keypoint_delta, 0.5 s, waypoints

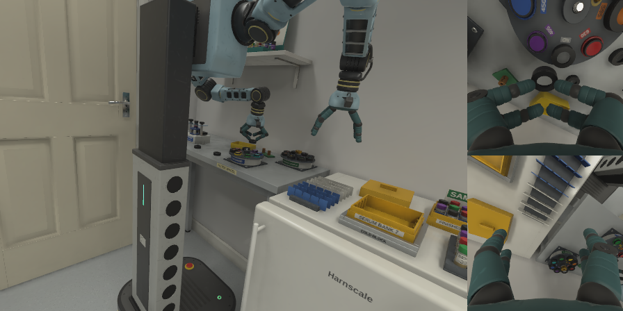R 336 79 733, 4 99 17, -96 -1 27, 112, tips 19 -66 131, 19 66 131, -19 66 131, -19 -66 131. L 110 195 1098, -2 96 26, -100 0 -7, 22, tips 19 19 110, 19 -20 110, -19 -10 105, -19 9 105. Base. Camera 1130, 3 25 97, 99 -11 0

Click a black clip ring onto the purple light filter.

R500500500t500500500i500500500m500500500r500500500 L514521465516501499487500497t500491494i500515490m500503499r500497499 B500500500
